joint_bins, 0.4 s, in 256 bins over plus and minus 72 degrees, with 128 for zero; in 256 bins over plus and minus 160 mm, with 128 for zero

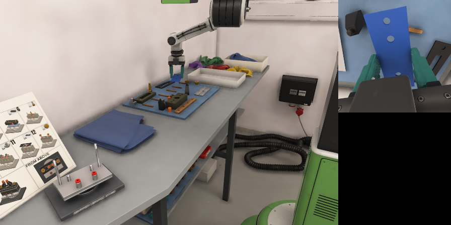R joints 80 86 -112 91 85 -68 -98, 750 -383 956, 0 0 -100, 93 36 0, 55. Torso joints 550. Base. Camera 36 898 1397, 47 -77 -42, -86 -51 -3

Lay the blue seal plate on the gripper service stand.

129 130 129 134 128 127 133 124 128 128 128 128
